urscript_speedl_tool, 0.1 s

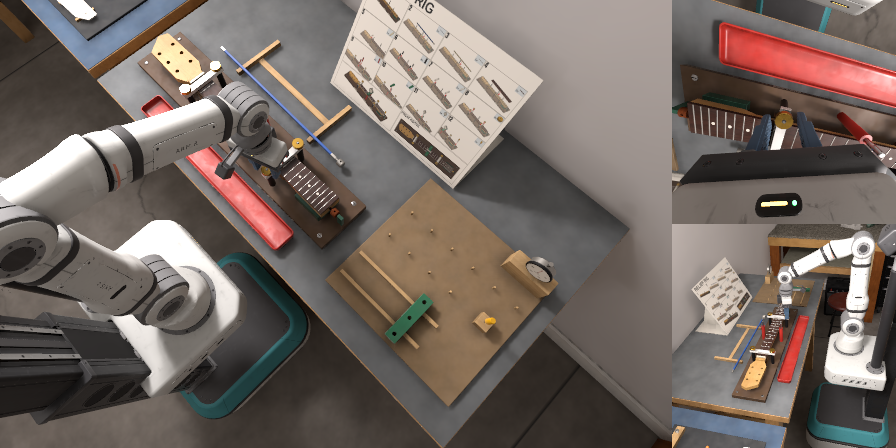R -164 801 385, 0 100 0, -89 0 46, 37. Camera 891, -2 95 31, 100 2 0

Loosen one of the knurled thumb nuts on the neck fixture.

speedl(in_tool([0.000, 0.000, 0.005, 0.00, 0.00, 0.00]), a=5)
rq_move(255)
